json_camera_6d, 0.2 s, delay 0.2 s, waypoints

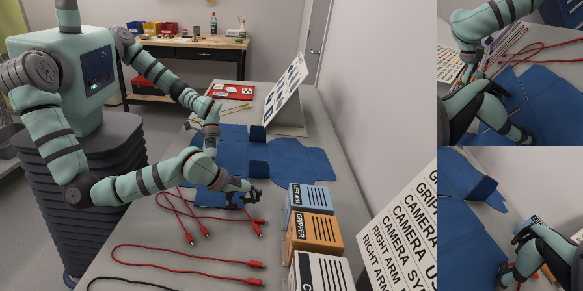R 73 167 749, 21 84 50, 97 -22 -5, 25, tips 13 13 90, 13 65 92, 5 36 62. L -33 85 883, -1 88 48, -11 -47 87, 53, tips 13 9 103, 12 -78 106, 5 -36 62. Base. Camera 532, 1 -86 -50
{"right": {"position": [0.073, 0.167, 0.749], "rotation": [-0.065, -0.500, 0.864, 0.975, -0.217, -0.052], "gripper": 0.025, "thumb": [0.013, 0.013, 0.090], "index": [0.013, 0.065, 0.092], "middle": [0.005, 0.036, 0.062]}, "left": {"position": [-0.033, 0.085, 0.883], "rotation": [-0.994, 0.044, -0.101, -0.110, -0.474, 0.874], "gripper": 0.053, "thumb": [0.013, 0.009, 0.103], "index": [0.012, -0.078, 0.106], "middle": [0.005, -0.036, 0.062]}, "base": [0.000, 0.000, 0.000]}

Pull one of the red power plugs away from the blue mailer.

{"right": {"position": [0.089, 0.173, 0.744], "rotation": [-0.068, -0.502, 0.862, 0.974, -0.220, -0.052], "gripper": 0.025, "thumb": [0.014, 0.013, 0.091], "index": [0.013, 0.066, 0.092], "middle": [0.005, 0.036, 0.062]}, "left": {"position": [-0.031, 0.097, 0.891], "rotation": [-0.994, 0.043, -0.100, -0.108, -0.499, 0.860], "gripper": 0.039, "thumb": [0.013, 0.004, 0.104], "index": [0.013, -0.075, 0.107], "middle": [0.005, -0.036, 0.062]}, "base": [0.000, 0.000, 0.000]}
